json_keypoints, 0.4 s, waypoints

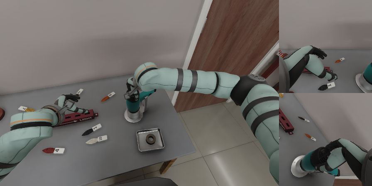R 503 -52 183, 0 0 -100, 95 30 0, 52, tips 13 7 105, 18 72 105, 3 71 105. L 442 153 225, 34 -54 -77, -85 -53 0, 63, tips 13 -1 105, 18 -77 106, 3 -77 105. Base. Camera 119 -12 644, 64 -11 -76, -16 -99 1
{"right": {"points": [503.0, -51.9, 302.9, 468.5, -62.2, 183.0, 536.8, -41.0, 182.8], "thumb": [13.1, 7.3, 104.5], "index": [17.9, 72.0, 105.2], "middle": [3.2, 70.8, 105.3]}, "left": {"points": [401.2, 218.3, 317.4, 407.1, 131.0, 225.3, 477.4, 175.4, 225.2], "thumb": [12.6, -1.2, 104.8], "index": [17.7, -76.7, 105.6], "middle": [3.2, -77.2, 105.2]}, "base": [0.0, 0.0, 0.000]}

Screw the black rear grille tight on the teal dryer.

{"right": {"points": [501.4, -50.1, 302.0, 476.7, -37.6, 182.0, 526.4, -63.5, 182.1], "thumb": [14.8, 26.4, 102.5], "index": [17.1, 57.7, 104.4], "middle": [3.8, 63.3, 104.5]}, "left": {"points": [401.2, 218.4, 317.3, 407.0, 131.1, 225.3, 477.4, 175.5, 225.2], "thumb": [12.5, -1.4, 104.9], "index": [17.7, -76.9, 105.5], "middle": [3.1, -77.3, 105.2]}}
